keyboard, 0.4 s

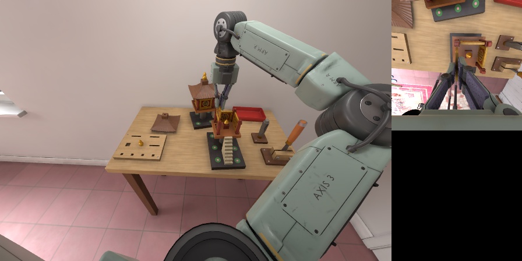R 96 299 477, 0 100 0, 100 0 5, 5. Base. Camera 547, 0 68 73, 100 0 0

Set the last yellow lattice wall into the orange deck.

> f34 x3
